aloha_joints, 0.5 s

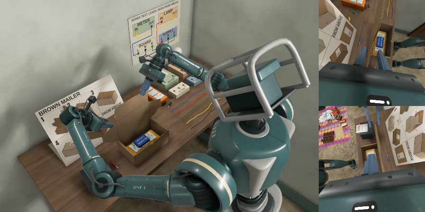R joints 74 19 -43 79 -91 92 -33, 537 -16 322, 3 67 -74, 100 -5 0, 0. L joints 69 31 -43 61 -81 96 -67, 578 168 238, -5 -70 -71, -100 7 0, 32. Torso joints 401. Base. Camera -137 601 1072, 50 -54 -68, -74 -67 -2
[1.212, 0.545, -0.755, 1.067, -1.412, 1.676, -1.175, 0.29, 1.292, 0.329, -0.742, 1.377, -1.585, 1.609, -0.580, 0.00, 0.401, 0.000, 0.000, 0.000]

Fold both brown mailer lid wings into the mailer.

[1.211, 0.545, -0.754, 1.067, -1.412, 1.677, -1.176, 0.29, 1.370, 0.258, -0.760, 1.141, -1.591, 1.613, -0.713, 0.00, 0.401, 0.000, 0.000, 0.000]
